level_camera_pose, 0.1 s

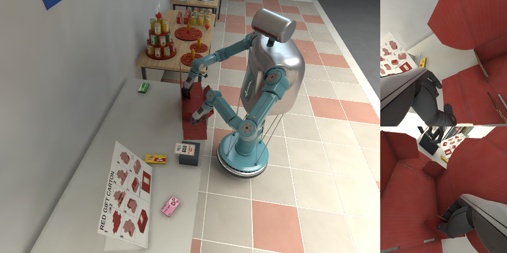R 17 1076 1282, -6 99 9, -62 3 -79, 0, tips 15 40 123, 17 51 124, 6 45 63. L 95 1041 958, 15 99 8, 88 -17 44, 28, tips 16 -17 106, 16 -77 107, 6 -44 74. Base. Camera 1912, 3 75 66, 100 -4 0
R504769570494599509438503421000t500500500i500500500m500500500 L524760489515599508588483544028t500500500i500500500m500500500 B500500500

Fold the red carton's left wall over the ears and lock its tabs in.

R504770570494599509439503421000t505528486i504474485 L524766480514598510580483558027m500500501
